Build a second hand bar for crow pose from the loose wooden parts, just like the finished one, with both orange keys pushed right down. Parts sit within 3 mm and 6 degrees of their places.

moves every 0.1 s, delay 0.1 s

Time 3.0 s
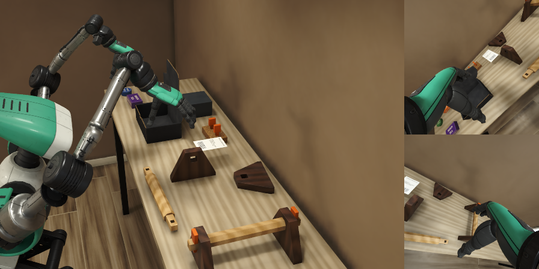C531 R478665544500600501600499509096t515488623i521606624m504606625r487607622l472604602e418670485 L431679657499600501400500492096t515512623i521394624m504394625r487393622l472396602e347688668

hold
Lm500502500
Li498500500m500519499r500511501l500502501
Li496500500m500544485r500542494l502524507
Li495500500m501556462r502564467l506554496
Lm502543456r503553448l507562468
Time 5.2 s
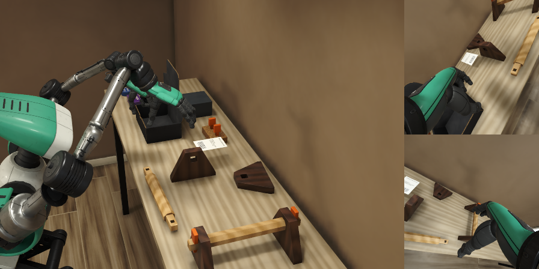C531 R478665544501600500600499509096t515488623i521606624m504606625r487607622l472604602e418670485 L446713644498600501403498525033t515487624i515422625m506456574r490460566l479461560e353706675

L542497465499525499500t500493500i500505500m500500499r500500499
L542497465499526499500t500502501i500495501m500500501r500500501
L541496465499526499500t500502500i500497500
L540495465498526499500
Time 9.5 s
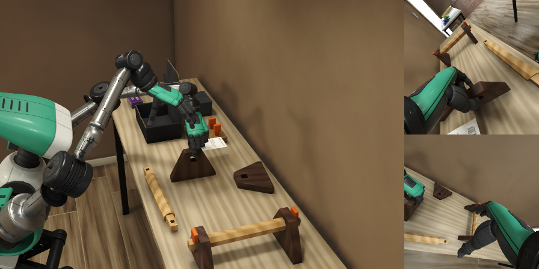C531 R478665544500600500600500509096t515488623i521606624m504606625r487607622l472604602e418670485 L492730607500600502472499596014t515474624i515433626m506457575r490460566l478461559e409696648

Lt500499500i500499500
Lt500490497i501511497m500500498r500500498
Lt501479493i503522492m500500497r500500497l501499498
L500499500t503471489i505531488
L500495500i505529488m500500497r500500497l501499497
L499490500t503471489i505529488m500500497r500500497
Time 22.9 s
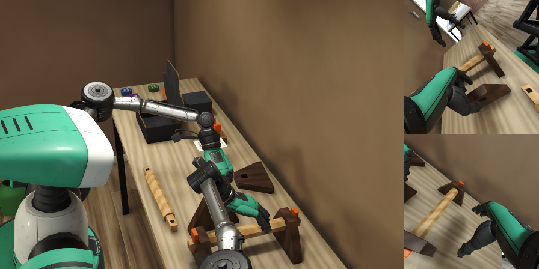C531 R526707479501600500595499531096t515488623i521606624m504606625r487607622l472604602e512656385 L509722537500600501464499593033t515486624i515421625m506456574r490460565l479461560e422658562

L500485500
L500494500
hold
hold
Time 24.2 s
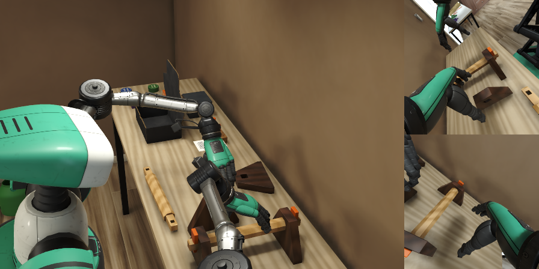C531 R526707479501600500595499531096t515488623i521606624m504606625r487607622l472604602e512656385 L509715537500600501464499593096t515511623i521395625m504398626r487402623l472406606e422656561

hold
Ll500497498
hold
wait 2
L495500504500497500500t500494501i500502501m500503500r500503500l500503502
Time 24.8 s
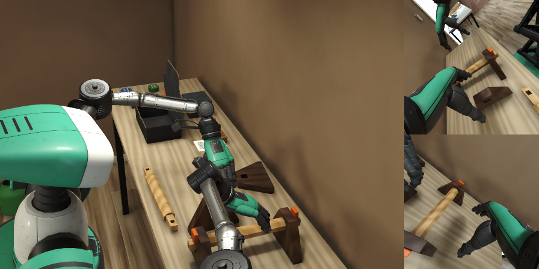C531 R526707479501600500595499531096t515488623i521606624m504606625r487607622l472604602e512656385 L509715537500600501464499593096t515512623i521396625m504394625r488393622l472398604e422656561

L489502510500492500500t500488501i500508501m500508500r500508500l500507504
L481504518500484500500t500485501i500512500m500512500r500512500l500510505
L474506525500477499500t500487500i500511500m500512500r500511500l500510504
L470507528500474499500t500489500i500510499m500512500r500511500l500508502
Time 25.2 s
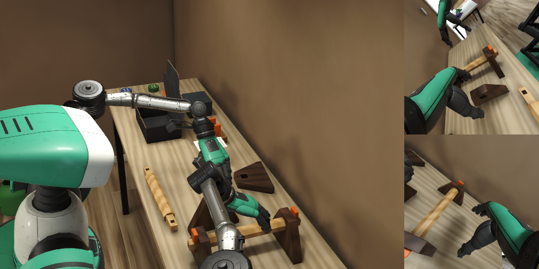C531 R526707479501600500595499531096t515488623i521606624m504606625r487607622l472604602e512656385 L505716542500600502452499588083t515501624i521404626m504401625r488400622l472405607e414658563

L469507529500474500500t500494500i500505500m500511500r500511500l500504501
L469507529499473500500t500496500i500505500m500505500r500504500l500503500
L469507529499473500500i500501500m500501500r500504500
L469508529500473501500t500493500i500504500r500503500
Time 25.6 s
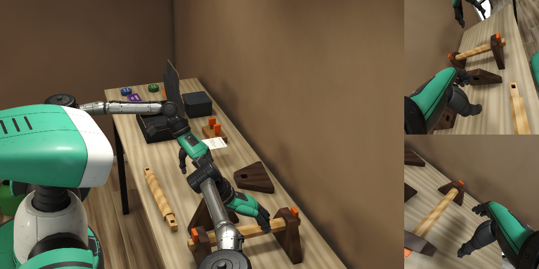C531 R526707479501600500595499531096t515488623i521606624m504606625r487607622l472604602e512656385 L492720554501600501421500562062t515491624i521413625m504414625r488413622l472413609e391672564

L469508529500473501500t500499500i500502500m500502500r500502500e464534484
L469507530500473500500t500495500i500504500r500502500e468527482
L468507530500473500500t500503500i500501500
L469507530500473501500
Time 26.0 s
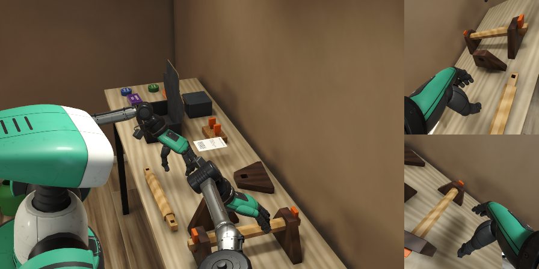C531 R526707479501600500595499531096t515488623i521606624m504606625r487607622l472604602e512656385 L478723567501600500403501525057t515487624i521416625m504415625r488415622l472414609e375688557

L469508529500474501500m500501500
L472507527501476501500
L475508524501479501500
L480516519500483501500e487504488
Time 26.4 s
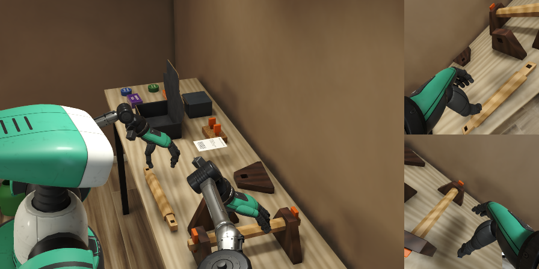C531 R526707479501600500595499531096t515488623i521606624m504606625r487607622l472604602e512656385 L465726579501600500401501485058t515490624i521417625m504416625r488416622l472414609e364696548

L485524515500487500500
L492523509500493500500
L497518503
L500509500
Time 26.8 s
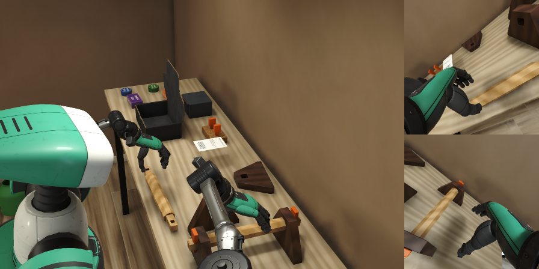C531 R526707479501600500595499531096t515488623i521606624m504606625r487607622l472604602e512656385 L458735586501600500406501466058t515490624i521417625m504417625r488416622l472414609e360699543

L500503499
L500500499501500500500
hold
L500499500
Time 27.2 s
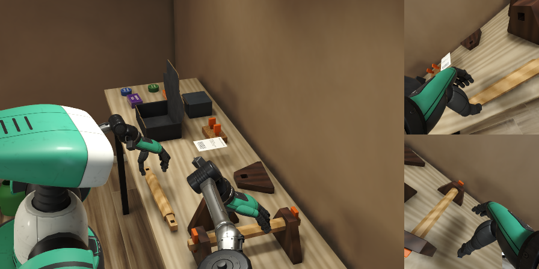C531 R526707479501600500595499531096t515488623i521606624m504606625r487607622l472604602e512656385 L458738586501600501406501466058t515490624i521417625m504417625r488416622l472414609e360699542

hold
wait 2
L500504499
L500510498500500501500
L499518498
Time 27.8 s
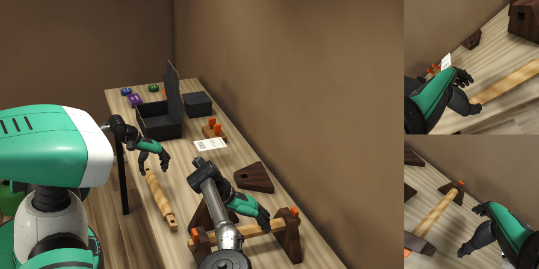C531 R526707479501600500595499531096t515488623i521606624m504606625r487607622l472604602e512656385 L458738585501600501406501466058t515490624i521417625m504417625r488416622l472414609e359699542

L499523498499499501500
L499523498
L499520499500500500500
L499516500
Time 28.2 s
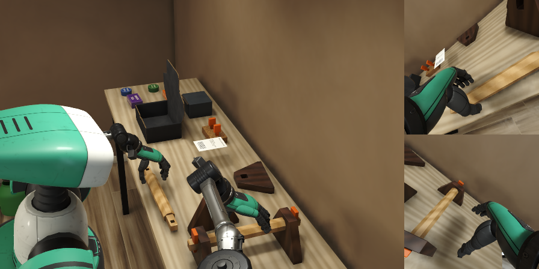C531 R526707479501600500595499531096t515488623i521606624m504606625r487607622l472604602e512656385 L458747584499600500406499465058t515490624i521417625m504417625r488416622l472414609e359700542

L500512500
L500506499
hold
hold
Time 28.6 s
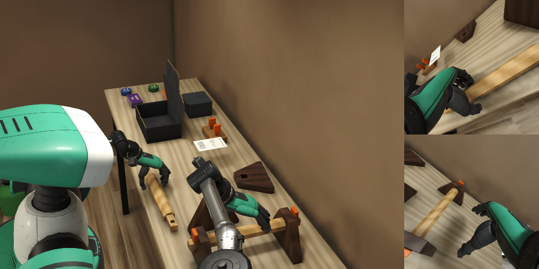C531 R526707479501600500595499531096t515488623i521606624m504606625r487607622l472604602e512656385 L458753584499600500406499465058t515490624i521417625m504417625r488416622l472414609e359701541

hold
L500500500t500495500i500505500m500505500r500505500l500506500
hold
Lt500495500i500505500m500505500r500505500l500505500
Lt500496500i500505500m500505500r500505500l500505500
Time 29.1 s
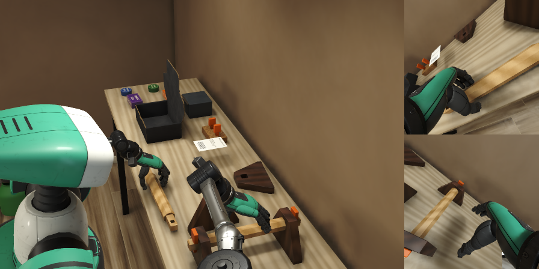C531 R526707479501600500595499531096t515488623i521606624m504606625r487607622l472604602e512656385 L458753584499600500406499465049t515485624i521422625m504421625r488421622l472420609e359701541

Lt500496500i500505500m500505500r500505500l500505500
Lt500496500i500505500m500505500r500505500l500505500
Lt500496500i500505500m500505500r500506500l500505500
Lt500496500i500505500m500505500r500506500l500505500
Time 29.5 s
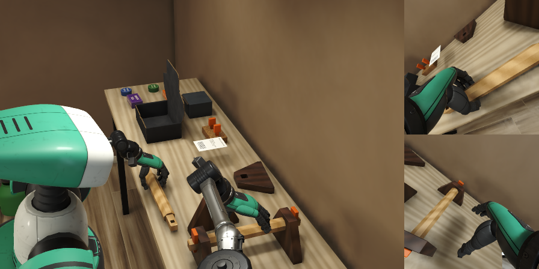C531 R526707479501600500595499531096t515488623i521606624m504606625r487607622l472604602e512656385 L458753584499600500406499465040t515482624i521427625m504426625r488426622l472425609e359701541

Lt500496500i500499500m500505500r500506500l500505500
Lt500501500i500498500m500505500r500506500l500505500
Lt500494499i500503499m500501499r500502499
Lt501481496i500511498m500503499r500504499
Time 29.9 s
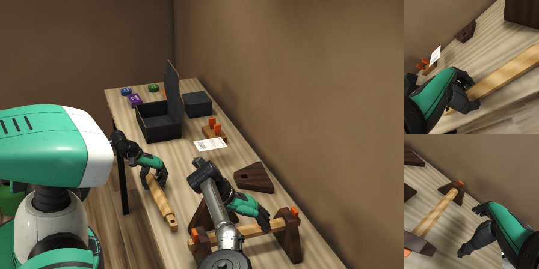C531 R526707479501600500595499531096t515488623i521606624m504606625r487607622l472604602e512656385 L458753584499600500406499465037t515481625i521427625m504431626r488432622l472431609e359701541

Lt502469491i499517496m501505498r500504499
Lt503468489i499515496m501508497r500505499
L500497500t503468490i499516496m501509497l500502500e500496502
L500494500r501506498
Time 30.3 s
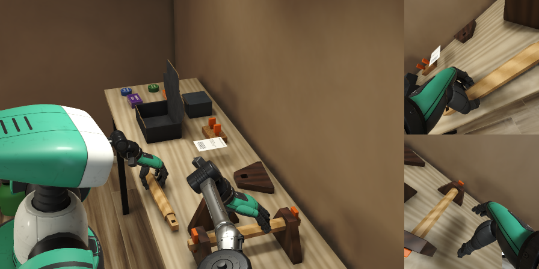C531 R526707479501600500595499531096t515488623i521606624m504606625r487607622l472604602e512656385 L458753584499600500406499465032t515477624i521430625m504430625r487431622l472432609e359701541

L500487500i500517495
L501479499m500509497
L501473499
L500470500t500469489r500504499
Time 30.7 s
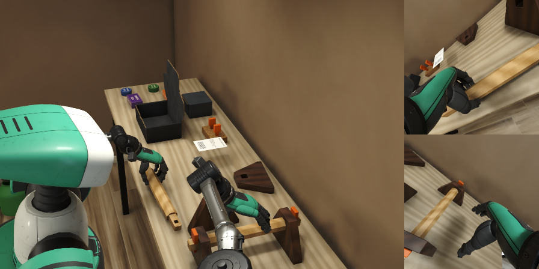C531 R526707479501600500595499531096t515488623i521606624m504606625r487607622l472604602e512656385 L458746584499600500406499465032t517478624i521430625m504431625r488432621l472434609e359700542

L500474500
L500482499l501502500
L500489499
hold
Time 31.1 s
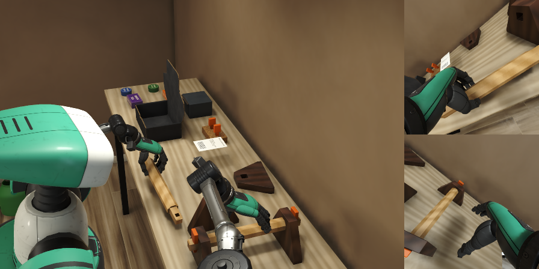C531 R526707479501600500595499531096t515488623i521606624m504606625r487607622l472604602e512656385 L458736584499600501406499465032t517477624i521430625m504431625r488432621l473434609e359699542

L500498500
hold
hold
L500495500496500499500t498469490i500518495l500501500
L500490501491500497500
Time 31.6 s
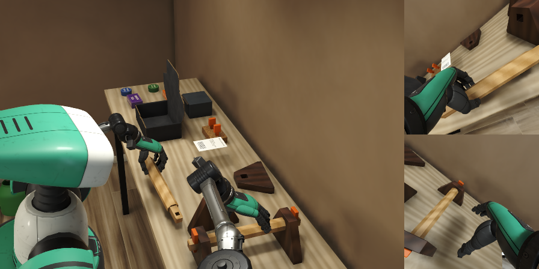C531 R526707479501600500595499531096t515488623i521606624m504606625r487607622l472604602e512656385 L458736584499600500406499465032t517477624i521430625m504431625r488432621l473434609e360699543

L501485503487499495500
L503482503484498493500e506498506
L507482504484497492500
L511484505485495491500
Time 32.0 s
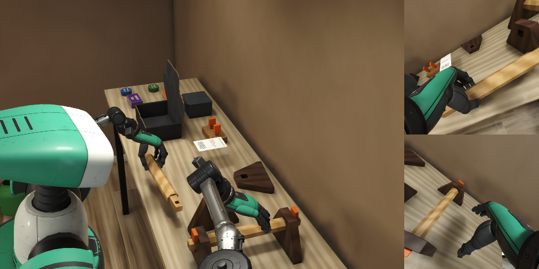C531 R526707479501600500595499531096t515488623i521606624m504606625r487607622l472604602e512656385 L459731585506598483407499464032t516478625i521431625m504431625r488432621l472434610e362699544

L515487505486492490500
L519489506487490489500
L522491506490489489500
L525493506492488489500
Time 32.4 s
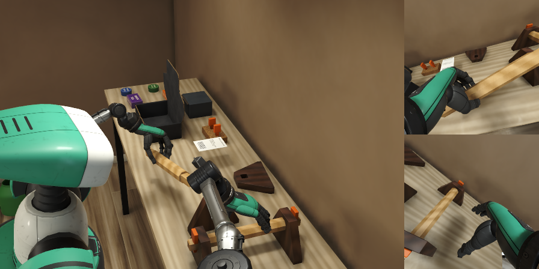C531 R526707479501600500595499531096t515488623i521606624m504606625r487607622l472604602e512656385 L466725586523591465411504454032t516478625i521431625m504431625r488432621l472434610e365700547

L526495506492487489500
L526495506492486489500
L526495506493486489500e505501503
L527495506493486489500e505499504
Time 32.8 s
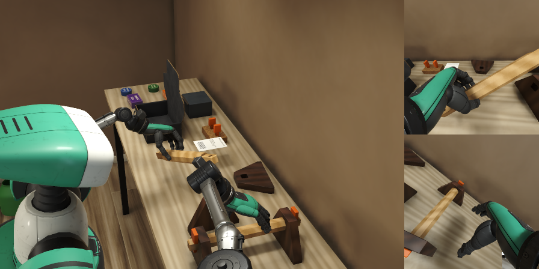C531 R526707479501600500595499531096t515488623i521606624m504606625r487607622l472604602e512656385 L478722589544581461423511437032t515478625i521431625m504431625r488432621l472434610e368702548

L527496506493486489500e506500504
Re499496500 L527496505493486488500t499468489m500507498r501503500e507500504
L527496505493486488500
L527495505493486489500
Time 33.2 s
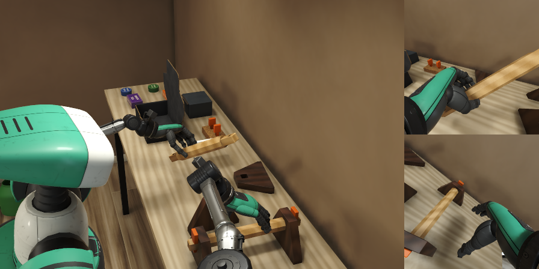C531 R526707479501600500595499531096t515488623i521606624m504606625r487607622l472604602e512656385 L491721592564568464440514421032t515478625i521431625m504431625r488432622l472433610e371701550

L527496505492486489500
L527496505493486489500
L526496505493486489500e522529495
L526495505493486488500e529545487
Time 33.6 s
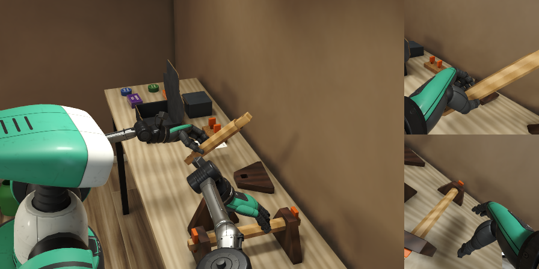C531 R526707479501600500595499531096t515488623i521606624m504606625r487607622l472604602e511655385 L504719595580553472460513410032t514478624i521431625m503431625r488431622l472433610e377701553

L528495505493486488500e537550481
L528496504493485489500e543549476
L529495503493485489500e548544471
L528496504493486489500t502469489r500505499l501503499e552538468
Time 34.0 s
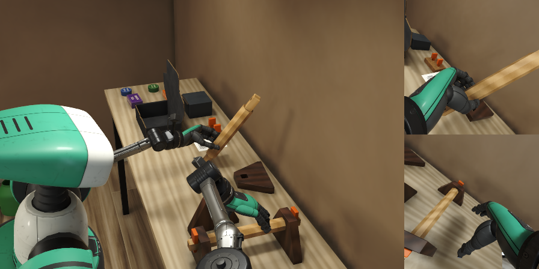C531 R526707479501600500595499531096t515488623i521606624m504606625r487607622l472604602e511655385 L516717598592536485481508402032t514478624i521431625m503431625r488431622l472433610e392720546

L528496504493486489500e554531465
L529497503493486489500e556524463
L529496503493486489500e558516462
L528498503493486489500e557508461
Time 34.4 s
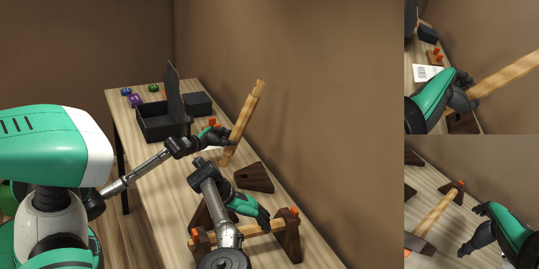C531 R526707479501600500595499531096t515488623i521606624m504606625r487607622l472604602e511655385 L529715600598520501502498400032t515478624i521431625m503431625r488431622l473434609e414733533

L525507503494487490500e550502463
L521516501495489492500e538499470
L512518500e518499484
L504515499e503500496
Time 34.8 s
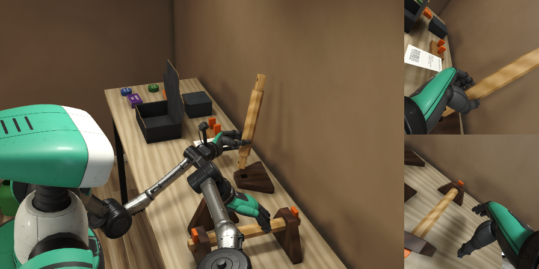C531 R526707479501600500595499531096t515488623i521606624m504606625r487607622l472604602e511655385 L540717602598507517518487402032t515478624i521431625m503431625r488431622l473434609e435735519

L499508500500499499500e498501500
Li499517495m501507498l499501500e499501500
hold
hold
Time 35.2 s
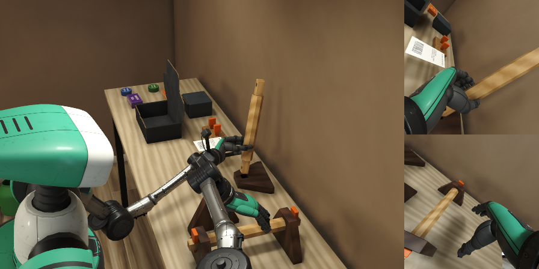C531 R526707479501600500595499531096t515488623i521606624m504606625r487607622l472604602e511655385 L541721602598505519520486403032t515478624i521431625m503431625r488431622l473434609e435735518

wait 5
L500498499
hold
hold
Lt503469490
L499499500500500501500
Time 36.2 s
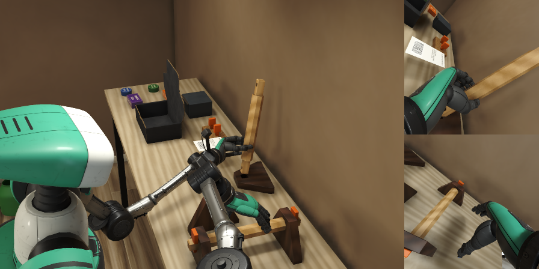C531 R526707479501600500595499531096t515488623i521606624m504606625r487607622l472604602e511655385 L541721602598506519520487403032t515478624i521431625m504431625r488431622l472434609e435735518

L500499499498500502500
L502499498497500503500e497498508
L502502498497500503500
L500506499e495499506
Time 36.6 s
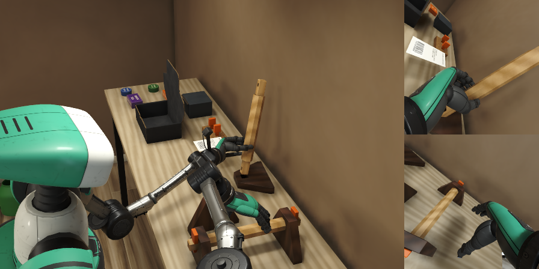C531 R526707479501600500595499531096t515488623i521606624m504606625r487607622l472604602e511655385 L542721602598509519520485403032t516478624i521431625m504431625r488432622l472434609e435735519

L501506502e497498505
L503504505
L504501506
L503500506501500500500
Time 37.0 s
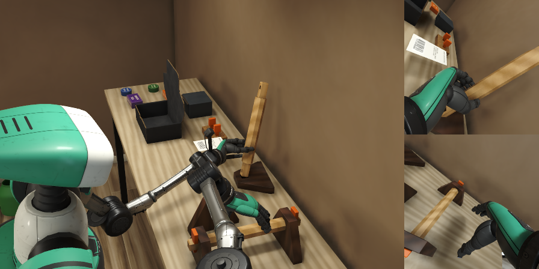C531 R526707479501600500595499531096t515488623i521606624m504606625r487607622l472604602e511655385 L543724603598511519521483404032t516478624i521431625m504431625r488432622l472434609e435733522

L500501501504500498500
L496502495507500495500
L493504491508500494500
L492503490509500493500t499469489i500518494r500504499
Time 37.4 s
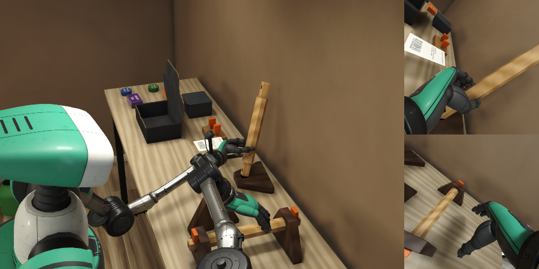C531 R526707479501600500595499531096t515488623i521606624m504606625r487607622l472604602e511655385 L543725603598507519520488403032t517478624i521431625m504431625r488433622l472435609e435734520

L492504489509500493500
L493504489509500494500
L493506490508500494500
L493510491507500494500
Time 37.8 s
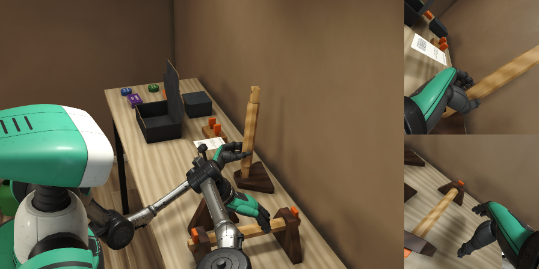C531 R526707479501600500595499531096t515488623i521606624m504606625r487607622l472604602e511655385 L540726599598495519519499402032t516478624i521431625m504431625r488432622l472435609e436737509

L495511494505500496500
L498508497
L499504499
hold
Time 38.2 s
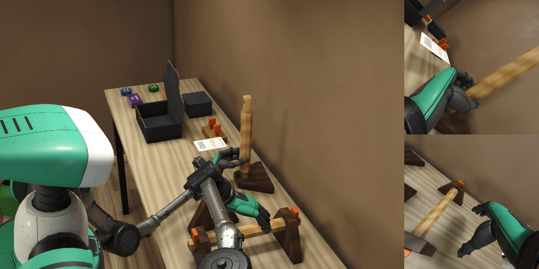C531 R526707479501600500595499531096t515488623i521606624m504606625r487607622l472604602e511655385 L538730596598488518519505402032t515478624i521431625m504431625r488432622l472435609e441737500

hold
hold
L502497502499501503500
L504495503499503507500
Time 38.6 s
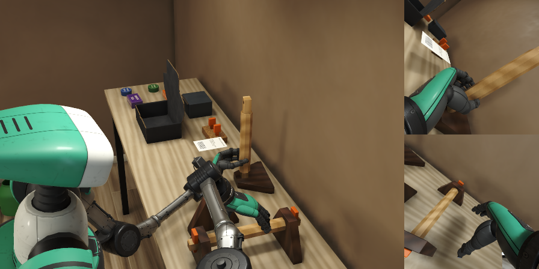C531 R526707479501600500595499531096t515488623i521606624m504606625r487607622l472604602e511655385 L538730596598489518519505402032t515478624i521431625m504431625r488432622l472435609e442736500

L502491504499507508500
L500490504499511508500
L500491502500513509500
L501492500500514510500
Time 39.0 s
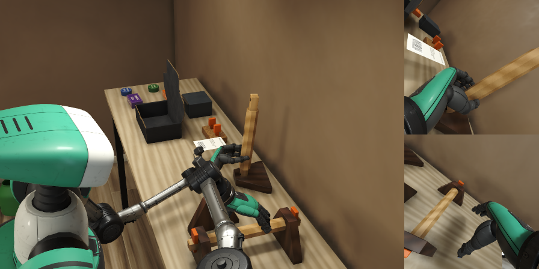C531 R526707479501600500595499531096t515488623i521606624m504606625r487607622l472604602e511655385 L539728597600501507507505400032t514478624i521432625m504431625r488431622l472435609e427738518

L503491499500514510500
L504492499501514510500t503469490r500506498l501500500
L504492498501514510500
L504492497501514510500
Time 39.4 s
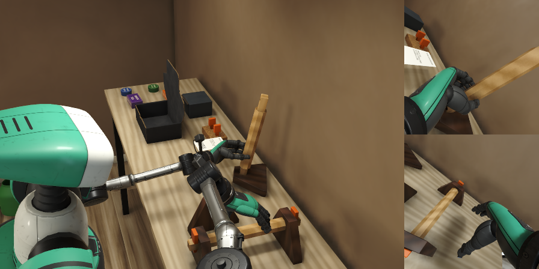C531 R526707479501600500595499531096t515488623i521606624m504606625r487607622l472604602e511655385 L541726596598515487486505401032t514478624i521432625m504431625r487431622l472435609e413725543

L504492496502514510500
L504492496503513509500
L502493497503511508500
L502495496502510507500
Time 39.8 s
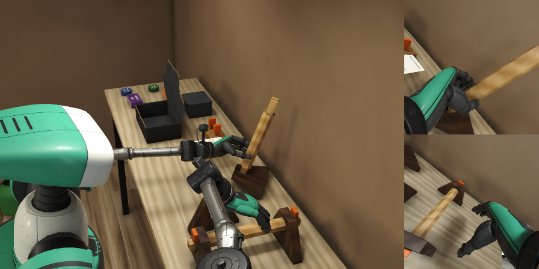C531 R526707479501600500595499531096t515488623i521606624m504606625r487607622l472604602e511655385 L543725593591528469467505406032t514478624i522432625m504431625r487431622l473435609e411705558

L501495496502509506500t504468490i499516495r501506498l500501500
L501495496503508505500
L500496495503508505500
L501497494502508506500
